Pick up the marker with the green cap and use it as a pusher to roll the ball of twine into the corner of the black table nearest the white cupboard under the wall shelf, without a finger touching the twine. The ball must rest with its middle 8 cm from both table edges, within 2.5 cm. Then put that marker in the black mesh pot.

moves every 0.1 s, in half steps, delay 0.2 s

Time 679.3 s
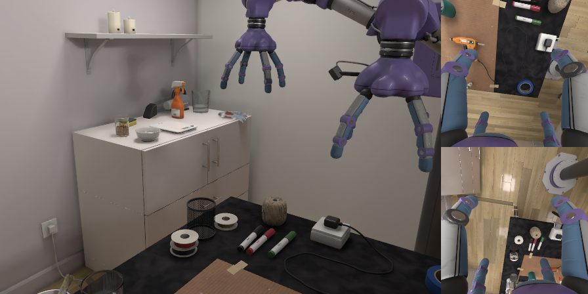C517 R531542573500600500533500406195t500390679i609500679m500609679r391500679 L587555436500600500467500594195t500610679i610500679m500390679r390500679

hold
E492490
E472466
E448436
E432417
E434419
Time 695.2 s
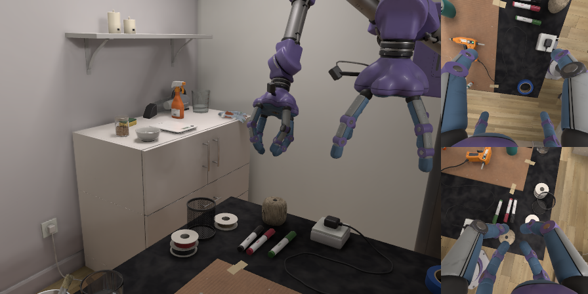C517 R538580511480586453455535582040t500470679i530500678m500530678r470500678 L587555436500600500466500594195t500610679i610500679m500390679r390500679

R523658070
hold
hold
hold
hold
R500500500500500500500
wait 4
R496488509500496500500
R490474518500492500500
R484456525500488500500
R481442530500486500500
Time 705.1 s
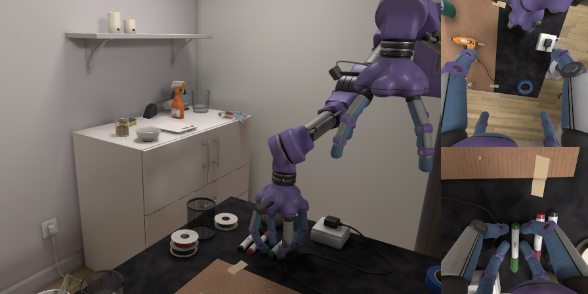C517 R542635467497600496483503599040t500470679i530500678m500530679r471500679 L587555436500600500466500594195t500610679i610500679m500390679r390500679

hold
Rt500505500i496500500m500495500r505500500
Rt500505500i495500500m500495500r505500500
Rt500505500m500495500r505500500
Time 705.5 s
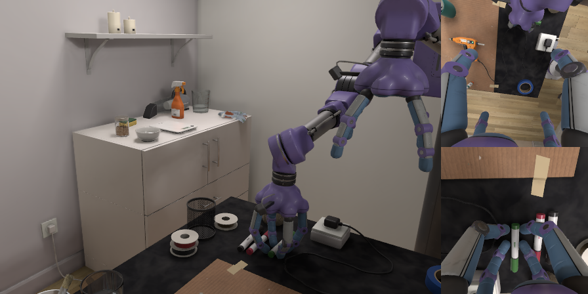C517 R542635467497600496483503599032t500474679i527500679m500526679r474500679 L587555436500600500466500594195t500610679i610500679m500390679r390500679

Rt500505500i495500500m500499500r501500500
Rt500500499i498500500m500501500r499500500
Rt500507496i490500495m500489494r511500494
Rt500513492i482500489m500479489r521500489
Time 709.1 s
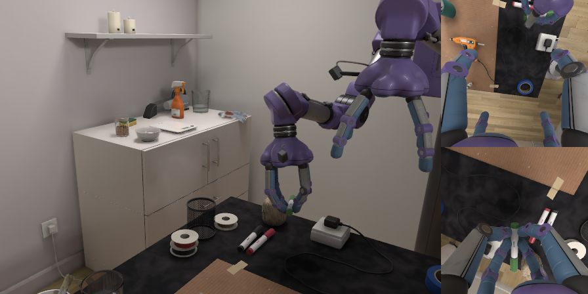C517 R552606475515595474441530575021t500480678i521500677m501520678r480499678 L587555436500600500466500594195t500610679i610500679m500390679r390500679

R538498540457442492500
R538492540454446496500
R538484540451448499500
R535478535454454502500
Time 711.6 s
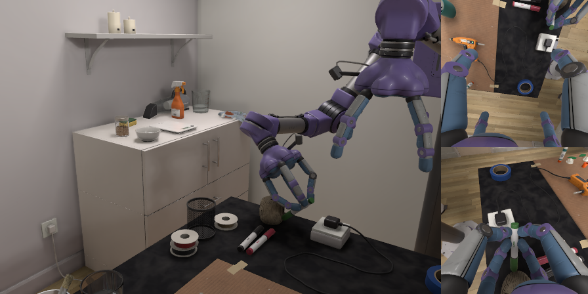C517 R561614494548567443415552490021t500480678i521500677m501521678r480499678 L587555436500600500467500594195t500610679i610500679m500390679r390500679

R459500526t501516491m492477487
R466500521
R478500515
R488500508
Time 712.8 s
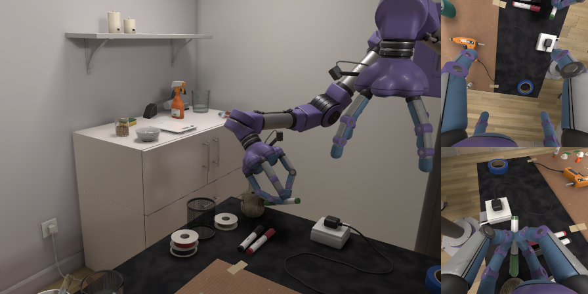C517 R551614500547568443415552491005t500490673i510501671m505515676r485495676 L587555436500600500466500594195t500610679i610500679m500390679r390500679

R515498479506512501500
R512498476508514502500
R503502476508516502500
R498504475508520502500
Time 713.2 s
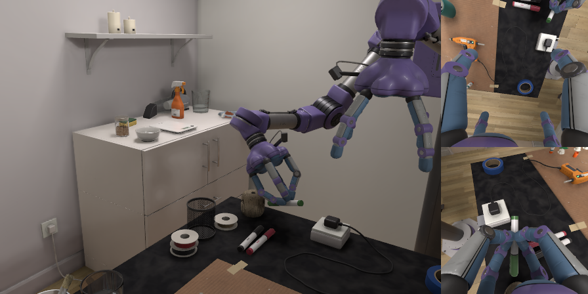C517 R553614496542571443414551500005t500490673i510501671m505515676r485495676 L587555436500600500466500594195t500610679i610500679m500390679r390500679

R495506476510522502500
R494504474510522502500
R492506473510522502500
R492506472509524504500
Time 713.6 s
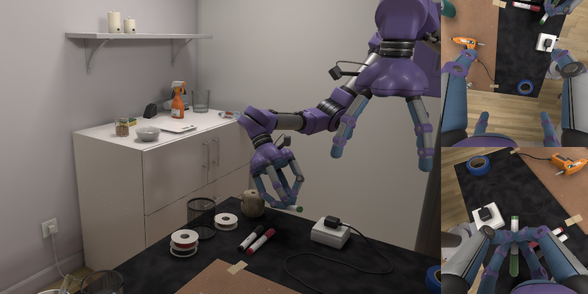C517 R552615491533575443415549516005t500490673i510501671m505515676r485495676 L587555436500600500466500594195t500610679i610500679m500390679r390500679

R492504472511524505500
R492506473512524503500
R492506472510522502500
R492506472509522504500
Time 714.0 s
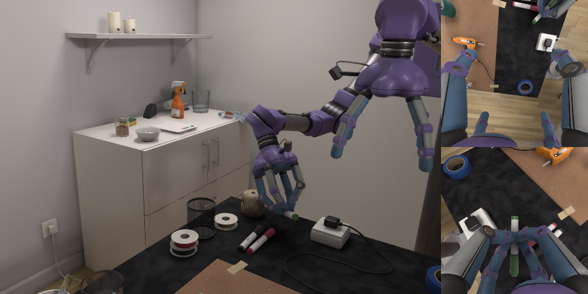C517 R550617485521580444418546534005t500490673i510501671m505515676r485495676 L587555436500600500466500594195t500610679i610500679m500390679r390500679

R494508472509524504500
R494510472507524504500
R494510474507522504500
R492510473505522503500
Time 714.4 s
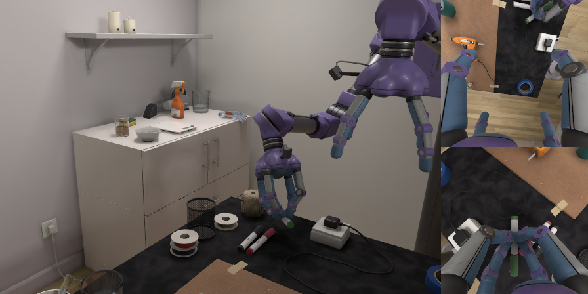C517 R548619479511584447424542550005t500490673i510501671m505515676r485495676 L587555436500600500466500594195t500610679i610500679m500390679r390500679

R492512472505522505500
R494514472503520505500
R492514472503520505500
R492514472503522503500
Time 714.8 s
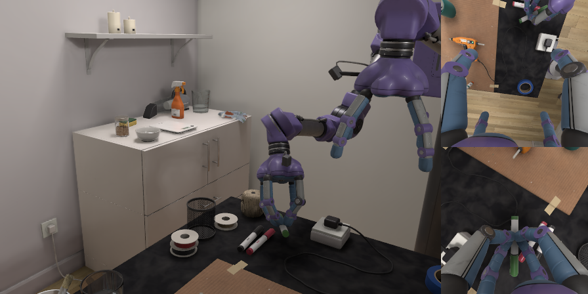C517 R546621473501586449432538563005t500490673i510501671m505515676r485495676 L587555436500600500467500594195t500610679i610500679m500390679r390500679

R492512472505522503500
R494514472505522505500
R492512473503522505500
R495514478503518505500t500505496
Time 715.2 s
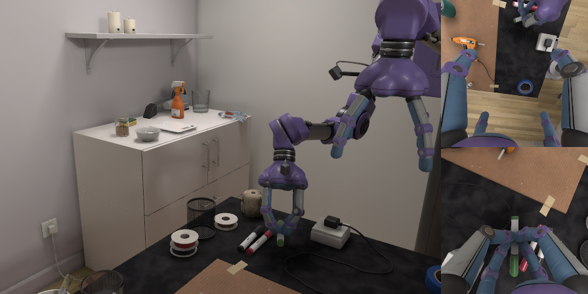C517 R544624467491588453442534574005t500490673i510501671m505515676r485495676 L587555436500600500466500594195t500610679i610500679m500390679r390500679

R496514483503516505500
R499518487502512502500
R497520493502508502500
R498522498502506502500t500505497r518505488
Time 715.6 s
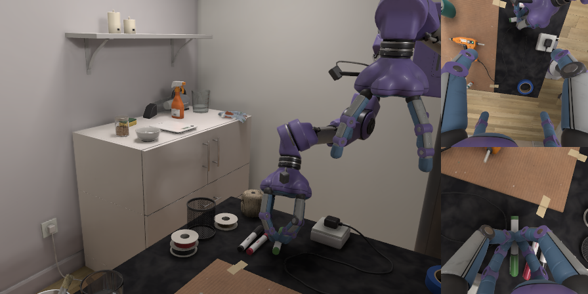C517 R542627463484588456451532581005t500490673i510501671m505515676r485495676 L587555436500600500466500594195t500610679i610500679m500390679r390500679

R502522500500506502500
R502514500
R500506500500502500500
hold
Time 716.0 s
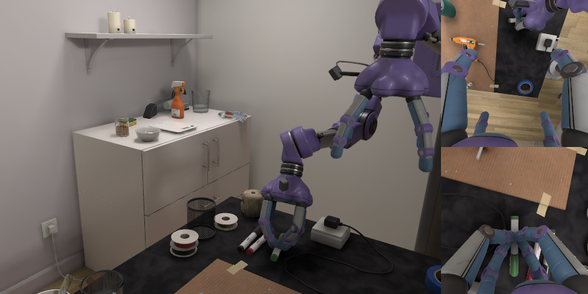C517 R542632463481588457453531583005t500490673i510501671m505515676r485495676 L587555436500600500467500594195t500610679i610500679m500390679r390500679

hold
R500504500500502500500
R500508500
R502510500
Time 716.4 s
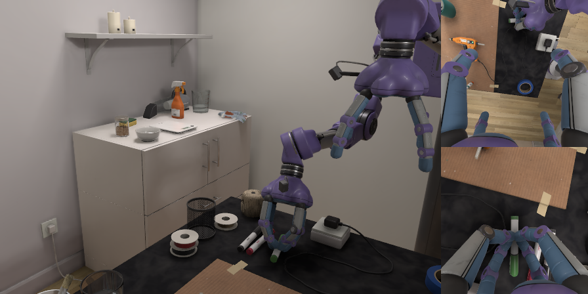C517 R542632463481588457454531583005t500490673i510500671m505515676r485495676 L587555436500600500467500594195t500610679i610500679m500390679r390500679

R502506502
R500504502
hold
hold
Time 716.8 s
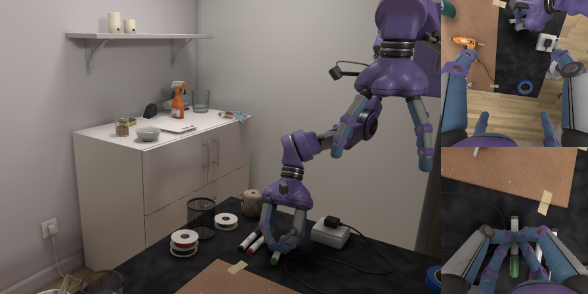C517 R542633463481588457454531584005t500490673i510500671m505515675r486495675 L587555436500600500466500594195t500610679i610500679m500390679r390500679

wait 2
Rt500504498i491500495m495484490r516505490
Rt500498501i499500500m495492495r508505495
Rt500492503i508500504m494501500r499505500
Rt500491504i509500505m496502501r497504501
Rt500489504i512501505m496507502r493504502
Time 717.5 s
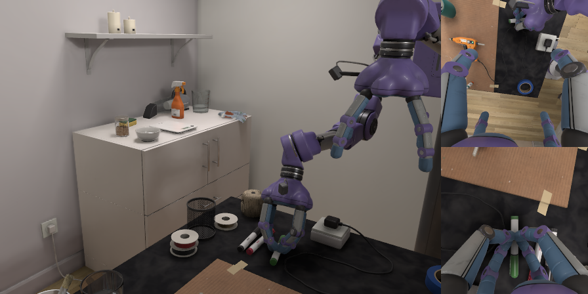C517 R542633463481588457454531584007t500489674i511500672m505515676r485495676 L587555436500600500466500594195t500610679i610500679m500390679r390500679

Rt500488503i513500504m497511502r489504502
Rt500489502i512500503m497512502r487503502
Rt500493501m498512502r489502502
Ri504499501m499507502r495501502
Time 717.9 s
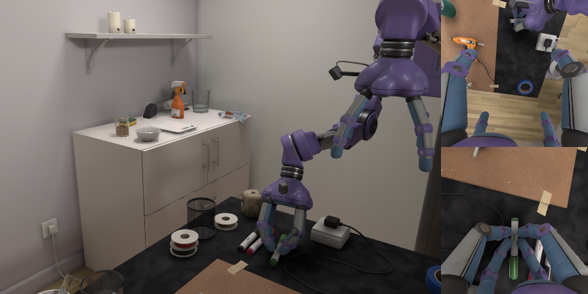C517 R542633463481588457454531583028t500475678i524501678m501522677r478499677 L587555436500600500466500594195t500610679i610500679m500390679r390500679

Rm500503501r496500501
Rr497500501
R500498500r497500501
R500488500502500498500r497501502
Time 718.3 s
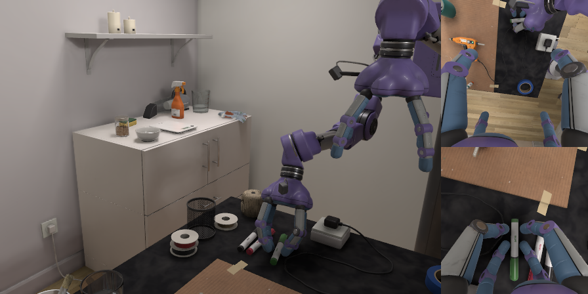C517 R542633463481588457454531583040t500470679i530500679m500530679r472500678 L587555436500600500466500594195t500610679i610500679m500390679r390500679

R502476502507500497500
R501470504511500496500m500499500r500501500
R506476512514500493500r501500499
R508486518518500492500
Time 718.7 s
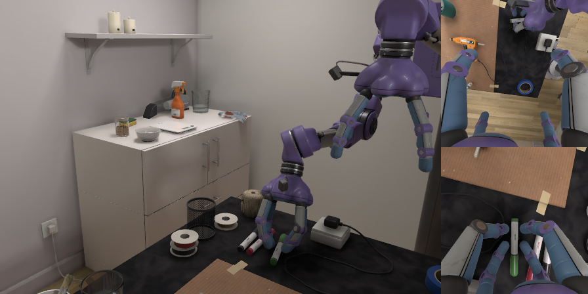C517 R542629464482590461455528585041t500470679i530500679m500530679r469501680 L587555436500600500466500594195t500610679i610500679m500390679r390500679

R511496525521500490500
R511498525523500489500
R510500527523500489500
R511498525521500490500
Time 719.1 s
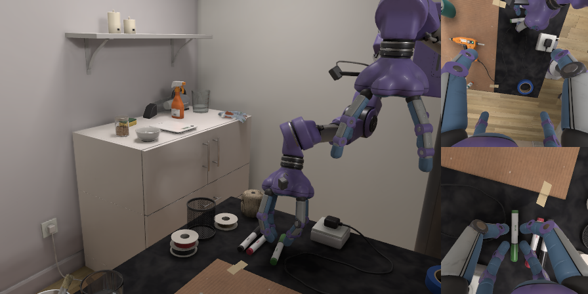C517 R545628469488596474456519588040t500470679i530500679m500529679r470500679 L587555436500600500466500594195t500610679i610500679m500390679r390500679

R511500525521500490500
R509502523521500490500
R508506520518498492500
R506508518516498491500
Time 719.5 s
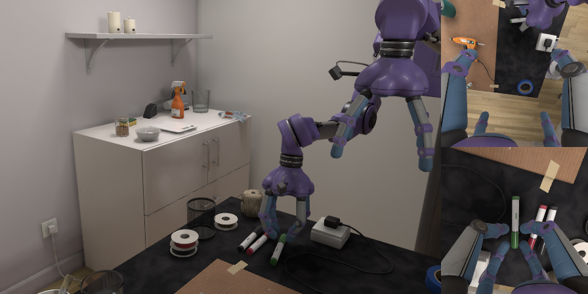C517 R547628475495599488457508590040t500470679i530500679m500529679r470500679 L587555436500600500466500594195t500610679i610500679m500390679r390500679

R505506515514500493500
R504506511512500494500
R505504507507500497500
hold
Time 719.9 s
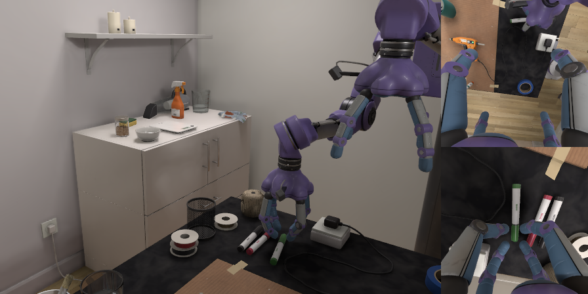C517 R548629479500600498457501590040t500470679i530500679m500529679r470500679 L587555436500600500467500594195t500610679i610500679m500390679r390500679

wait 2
R500502502
R503504505502502500500
R505506507
R507508506500502500500
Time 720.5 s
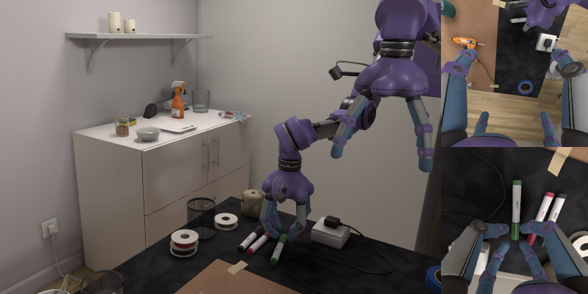C517 R549630480500600500457500590040t500470679i530500679m500529679r470500679 L587555436500600500466500594195t500610679i610500679m500390679r390500679

R506508508
R506508508
R503508503
R502510500
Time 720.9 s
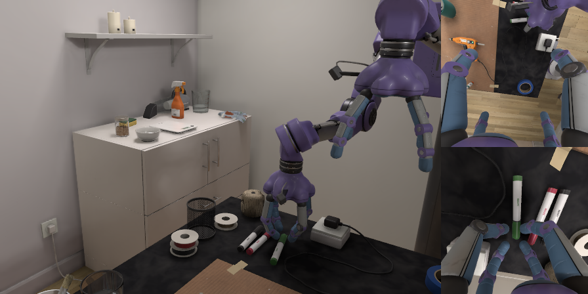C517 R550631481500600500458500591040t500470679i530500679m500529679r470500679 L587555436500600500466500594195t500610679i610500679m500390679r390500679

R502508500
R502508500
R502510498
R500510498
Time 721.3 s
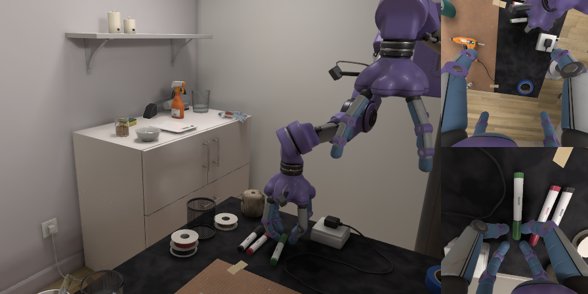C517 R551633481500600500458500591040t500470679i530500679m500529679r470500679 L587555436500600500466500594195t500610679i610500679m500390679r390500679

R500508500
R500508500
R500508500
R500500500
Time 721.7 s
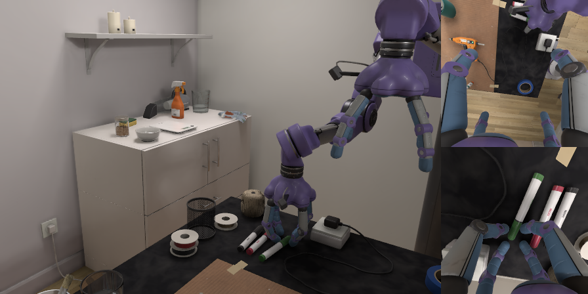C517 R551635481500600500458500591040t500470679i530500679m500529679r470500679 L587555436500600500466500594195t500610679i610500679m500390679r390500679

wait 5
Ri500501500
R500502500
hold
hold
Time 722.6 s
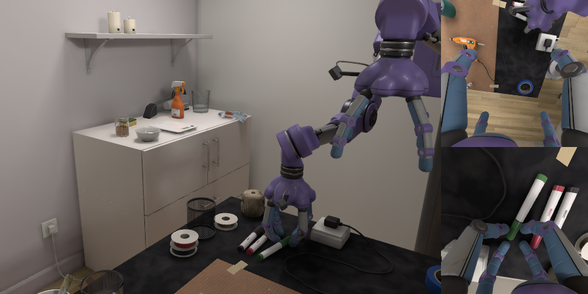C517 R551635481500600500458500591040t500470679i530500679m500529679r470500679 L587555436500600500466500594195t500610679i610500679m500390679r390500679

Rt500504500i495500500m500495500r504500500
R498504498
R497504497t500505500m500495500r505500500
R497504497t500499500i495500500m500495500r505500500
R497504497i495499500m500495500r505500500
Rt500498500i495499500m500495500r505500500
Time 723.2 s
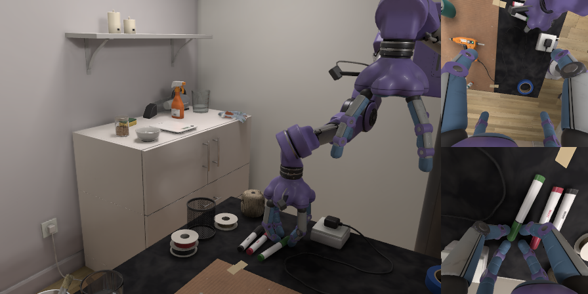C517 R550635481500600500458500591030t500474679i525501679m500524679r475500679 L587555436500600500466500594195t500610679i610500679m500390679r390500679

R500506500i494499500m500495500r505500500
Rm500495500r505500500
Ri494498500m500495500r505500500
Ri493498499m500494500r500500499
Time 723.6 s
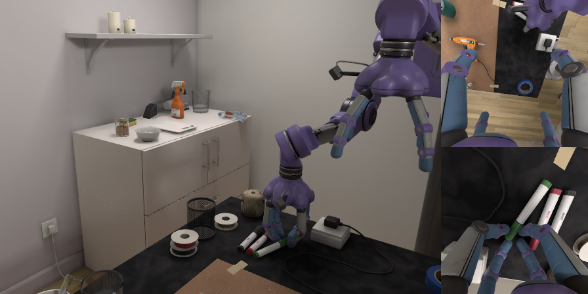C517 R550635480499600500458500591028t500471679i522502680m500518679r479500679 L587555436500600500466500594195t500610679i610500679m500390679r390500679

Ri492498499m500494500
Ri492499499m500494500
Ri492499499m500494500
Ri491499498m500494499
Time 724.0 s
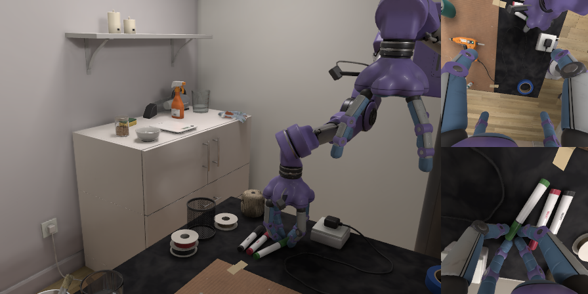C517 R549635480499600500458500591022t500471679i518501681m500512680r479501679 L587555436500600500466500594195t500610679i610500679m500390679r390500679

Ri490498498m500495499
R500500500500500500500t500497500i519498498m500526501r488500500
Rt500496499i525498497m501525501r486500499
Rt500496499i527497496m501523500r488500500
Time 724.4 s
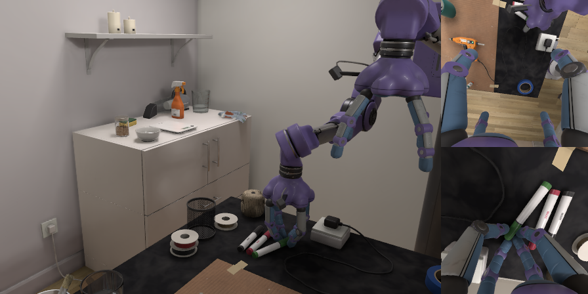C517 R549634480499600499458500591021t500470680i517502681m499510679r477500679 L587555436500600500466500594195t500610679i610500679m500390679r390500679

Rt500498499i511499498m500510499r496500500
Ri499500500
Rt500501500i494501501
Ri495501501
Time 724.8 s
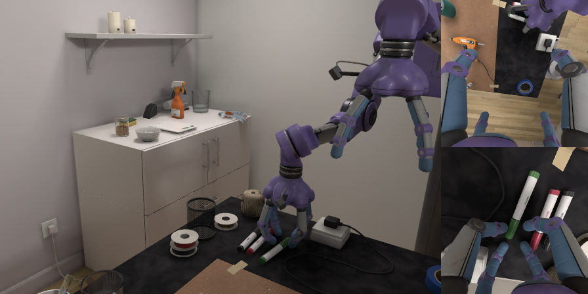C517 R549635480499600500458500591046t500467678i538499678m500532679r466500679 L587555436500600500466500594195t500610679i610500679m500390679r390500679

Ri497500501
R500496500
R502490502500500498500i499500500
R503480503502498498500
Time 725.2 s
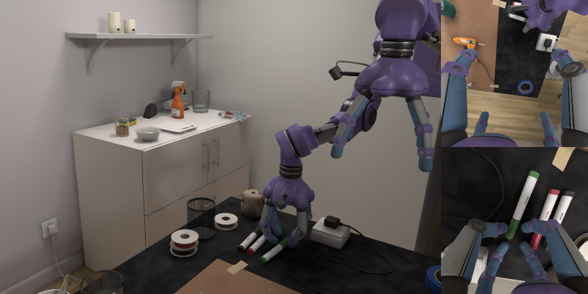C517 R549634480499600500458500591046t500467678i534500679m500532679r467500678 L587555436500600500467500594195t500610679i610500679m500390679r390500679

R502466500502494498500
R500468498500480498500
R500484498500460500500
R500498498500442500500
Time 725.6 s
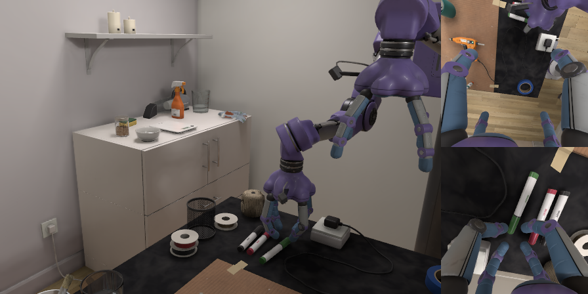C517 R550629480500600500452500588046t500467678i533500679m500532679r467500678 L587555436500600500466500594195t500610679i610500679m500390679r390500679

R503500497502428500500
R501500496502420500500
R501500496500418498500
R501500496500420498500
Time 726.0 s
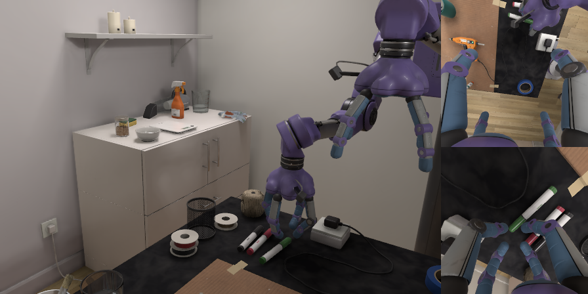C517 R550628480499600501416499555046t500467678i533500679m500532679r467500678 L587555436500600500466500594195t500610679i610500679m500390679r390500679

R500500498500420500500
R503502497500418500500
R501502496502418500500
R501502496502420500500
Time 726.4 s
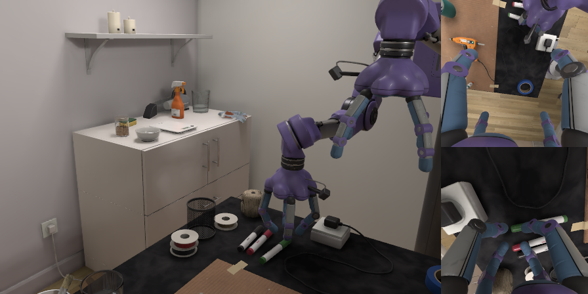C517 R550628479499600501400499498046t500467678i533500679m500532679r467500678 L587555436500600500467500594195t500610679i610500679m500390679r390500679

R501500496500420500500
R502502498500418500500
R500502498500418500500
R501504496500418500500
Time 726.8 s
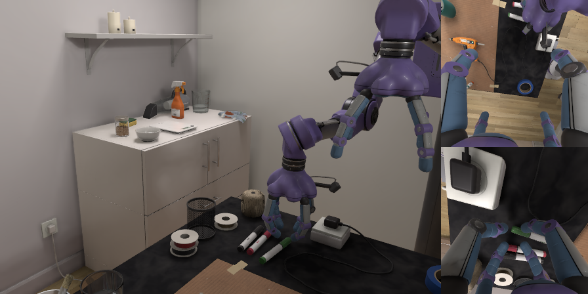C517 R550628478499600501418499443046t500467678i533500679m500532679r467500678 L587555436500600500467500594195t500610679i610500679m500390679r390500679

R501504496500420500500
R502506498500424500500
R500506498500434500500
R500504498500450500500
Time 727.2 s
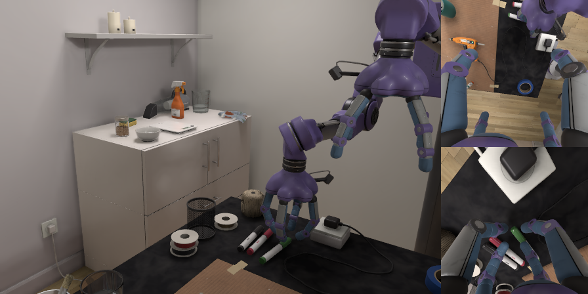C517 R551630478499600500463499407046t500467678i533500679m500532679r467500678 L587555436500600500466500594195t500610679i610500679m500390679r390500679

R500502498502466500500
R500502498502480500500
R500502498500492500500
hold
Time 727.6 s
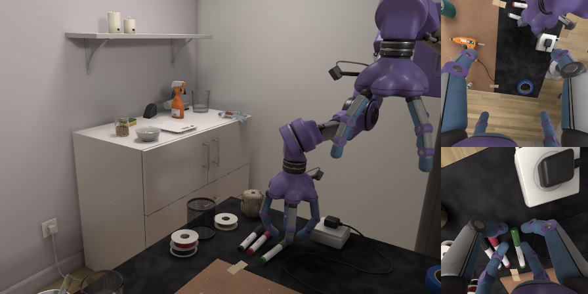C517 R551630477499600500491500400046t500467678i533500679m500532679r467500678 L587555436500600500466500594195t500610679i610500679m500390679r390500679

R500500502
hold
hold
R500500498500498500500
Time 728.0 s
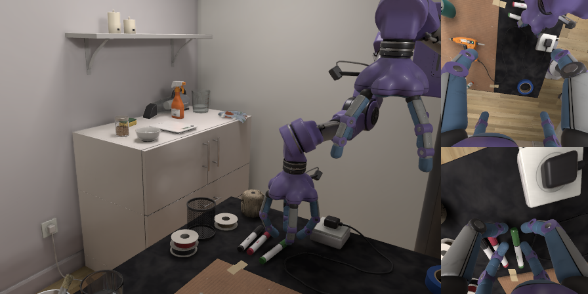C517 R551630477499600500491500400046t500467678i533500679m500532679r467500678 L587555436500600500467500594195t500610679i610500679m500390679r390500679

R498500498500494500500
R497500497500490498500
R495500497500490498500
R495500497500490500500
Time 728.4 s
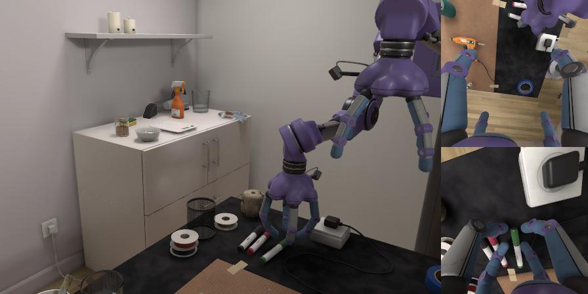C517 R550630477499600500495500400046t500467678i533500679m500532679r467500678 L587555436500600500466500594195t500610679i610500679m500390679r390500679

R495498495500488500500
R495498495500488498500
R495500497500490498500
R496500499500492500500
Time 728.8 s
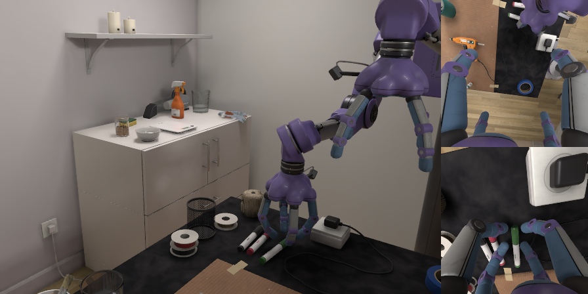C517 R549630476500600500504500400046t500467678i533500679m500532679r467500678 L587555436500600500466500594195t500610679i610500679m500390679r390500679

R497500497500492500500
hold
hold
hold
